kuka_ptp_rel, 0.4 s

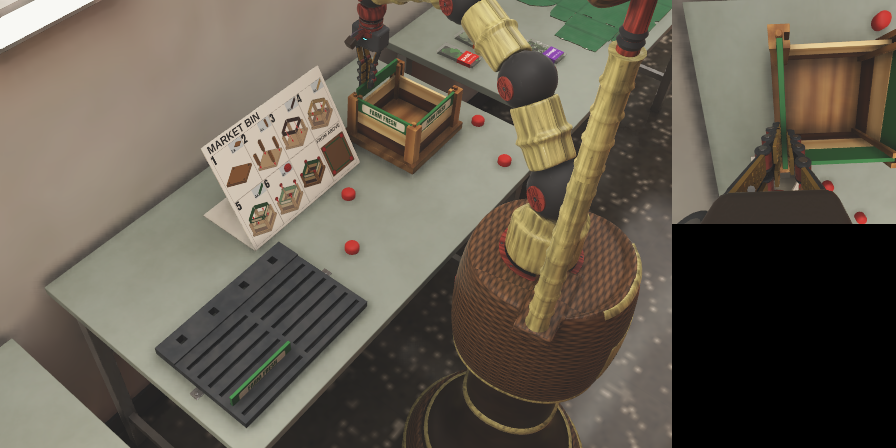R joints 31 43 20 59 1 59 67, 672 -383 987, 0 2 -100, -99 15 0, 7. Torso joints 290. Base. Camera -118 1140 2306, 34 -57 -75, -86 -50 0

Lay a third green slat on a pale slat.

PTP_REL {A1 -0.28, A2 1.31, A3 0.39, A4 -0.42, A5 -0.74, A6 -0.99, A7 0.68}
GRIP(19.9)
